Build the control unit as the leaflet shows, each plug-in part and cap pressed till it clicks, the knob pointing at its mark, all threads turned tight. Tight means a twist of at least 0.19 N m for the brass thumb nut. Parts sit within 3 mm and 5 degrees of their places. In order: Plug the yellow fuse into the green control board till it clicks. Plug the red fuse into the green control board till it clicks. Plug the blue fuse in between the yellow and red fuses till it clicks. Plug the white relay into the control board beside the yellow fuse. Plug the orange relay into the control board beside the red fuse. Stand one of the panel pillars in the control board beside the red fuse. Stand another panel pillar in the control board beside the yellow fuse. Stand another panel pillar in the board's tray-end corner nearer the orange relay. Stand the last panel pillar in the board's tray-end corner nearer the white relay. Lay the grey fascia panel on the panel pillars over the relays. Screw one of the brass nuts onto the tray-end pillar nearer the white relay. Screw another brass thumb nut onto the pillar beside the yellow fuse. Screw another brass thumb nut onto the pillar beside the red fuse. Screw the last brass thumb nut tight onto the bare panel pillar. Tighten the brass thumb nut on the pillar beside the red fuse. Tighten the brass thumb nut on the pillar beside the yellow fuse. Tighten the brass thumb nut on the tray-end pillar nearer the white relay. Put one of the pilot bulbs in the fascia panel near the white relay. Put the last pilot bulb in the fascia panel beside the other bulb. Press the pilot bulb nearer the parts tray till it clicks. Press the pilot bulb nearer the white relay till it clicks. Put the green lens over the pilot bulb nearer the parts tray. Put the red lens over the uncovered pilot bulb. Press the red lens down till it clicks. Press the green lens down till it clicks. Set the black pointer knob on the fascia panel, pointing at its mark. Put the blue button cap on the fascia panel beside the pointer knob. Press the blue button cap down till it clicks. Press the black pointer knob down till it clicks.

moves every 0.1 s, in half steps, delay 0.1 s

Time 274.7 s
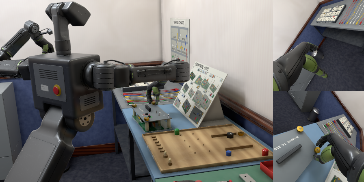C514 R518620670500600501436500577033t515523624i523571625m506571625r490540566l478539560e542563577 L367562712500600500469499405096t515512623i521394624m504394625r487393622l472396602e311561654

R500494498502418500500
R500498498502432500500
R501496496500460500500
hold
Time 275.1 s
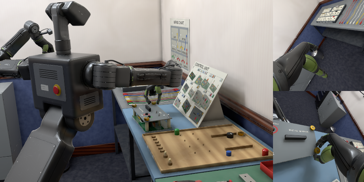C514 R518620670499600501405499532033t515523624i523571625m506571625r490540566l478539560e536570590 L367562712500600499469499405096t515512623i521394624m504394625r487393622l472396602e311561654

R503498496500498498500
Rt500505500i500495500m500495500
Rt500501500i500499500m500499500
R500498498500500500500t501506499i500497499m500497499r500500499l501501499
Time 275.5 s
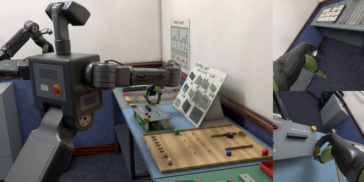C514 R518620669500600501404500530029t515525624i523568625m506569625r490540566l478539560e535570591 L367562712500600500469500405096t515512623i521394624m504394625r487393622l472396602e311561654

Rt500503500i500496500m500495500r500500501l501500500
Ri500496500m500496500r500500501
Rt500497501m500496501r500500501
Ri500496500m500496500
